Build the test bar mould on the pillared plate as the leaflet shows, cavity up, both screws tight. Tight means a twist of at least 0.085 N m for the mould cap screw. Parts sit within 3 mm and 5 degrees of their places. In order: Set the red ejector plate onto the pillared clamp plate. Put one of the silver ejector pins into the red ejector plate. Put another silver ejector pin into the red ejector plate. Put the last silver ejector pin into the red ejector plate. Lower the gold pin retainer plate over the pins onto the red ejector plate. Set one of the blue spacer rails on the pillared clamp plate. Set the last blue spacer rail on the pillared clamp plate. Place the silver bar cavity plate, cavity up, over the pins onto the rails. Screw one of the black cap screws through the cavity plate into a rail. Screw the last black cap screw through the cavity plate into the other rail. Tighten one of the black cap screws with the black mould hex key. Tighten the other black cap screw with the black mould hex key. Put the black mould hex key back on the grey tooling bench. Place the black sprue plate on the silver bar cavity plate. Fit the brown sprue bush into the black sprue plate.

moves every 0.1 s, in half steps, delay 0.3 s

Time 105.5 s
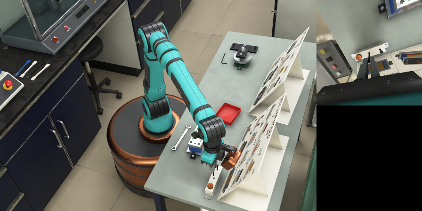C544 R518812487500600499550501587008

R453482628500438500500
R453500625500438500500
R456512619500442500500
R463524604502450500500
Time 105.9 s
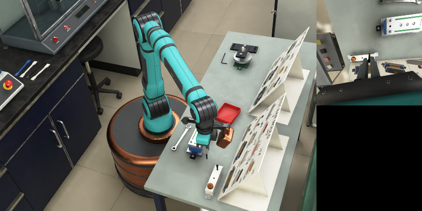C544 R511803504500600499522501598008

R470530582502460500500
R480532553502474500500
R488530529500486500500
R496520513
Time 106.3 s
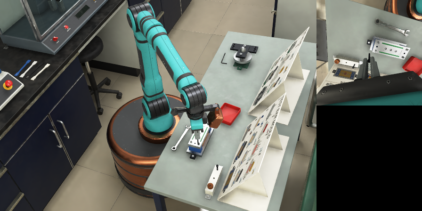C544 R505805522500600499490501599008

hold
hold
hold
hold
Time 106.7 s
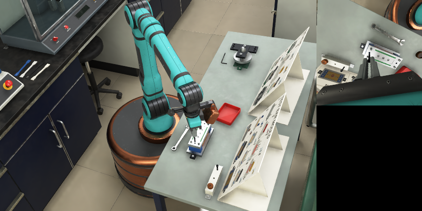C544 R503810527500600499481501598008

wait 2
R498498500500500502500
R498502498502500502500
R498506498
R498510500
R500512502
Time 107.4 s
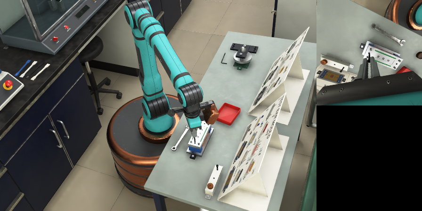C544 R503811527500600499481501598008

R499516504
R500522502
R500528502
R500532502
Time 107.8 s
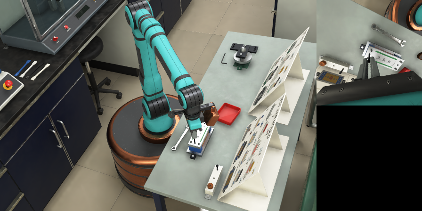C544 R503813527499600500481500598008

R500532502
R500532502
R500530502
R500524502
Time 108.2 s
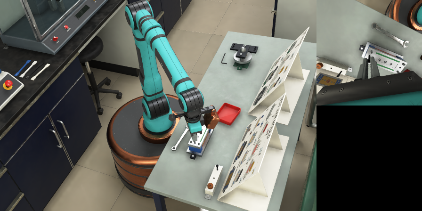C544 R503818527499600500481500598008

R500516502
hold
hold
hold
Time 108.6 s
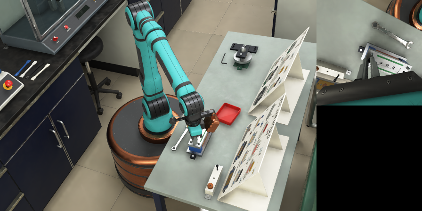C544 R503823527499600500481500598008

R500500500498534500500
R500500500498570500500
R500500500498598500500
R500500500498600500500
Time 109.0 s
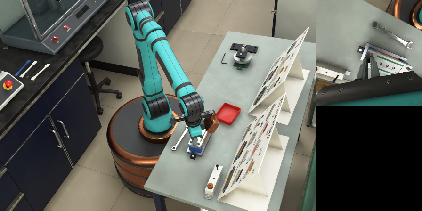C544 R503823527499600500484500599008

R498500500498574500500
R498500500498542500510
R498500501498516501506
hold
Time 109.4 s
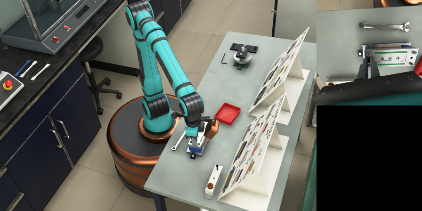C544 R503823527499600500535500594008

R492500506
R486502508500500500500
R482502504
R486500493
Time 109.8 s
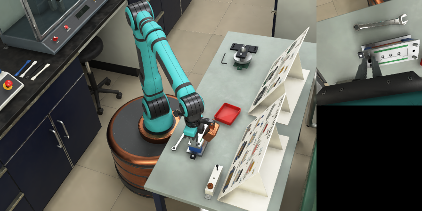C544 R502824527499600500542500591014

R508498483
R528498480
R536498492499500498500
R527498512
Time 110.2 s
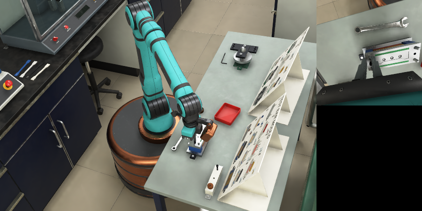C544 R501824527499600501541500591016

R498498525
R472496530
R461496511
R471496494
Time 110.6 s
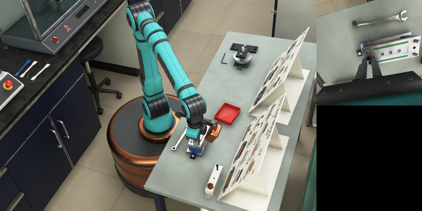C544 R505824527500600501541500591016

R501496478
R528498474
R538498492
R528500509
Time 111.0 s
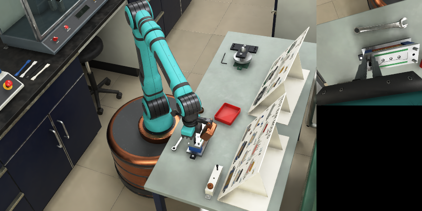C544 R500824527500600500541500591016

R498498525
R472496530
R462496513
R471496494
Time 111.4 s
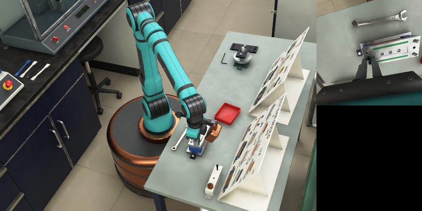C544 R505824527500600500541500591016

R501498478
R527500472
R538500492
R529498511
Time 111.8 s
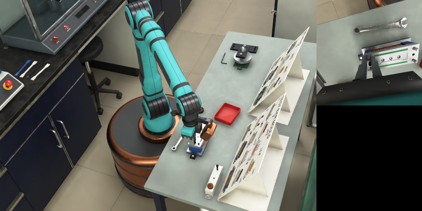C544 R500824527500600500541500591016

R499496527
R470496531
R461496511
R470498492
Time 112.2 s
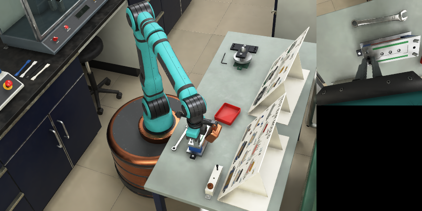C544 R505824527500600500541500591016

R501498478
R528500474
R536500492
R527500512
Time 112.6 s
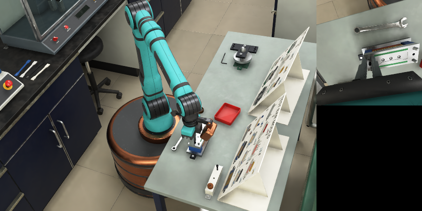C544 R500824527500600500541500591016

R499498527
R472496530
R461496511
R471496494
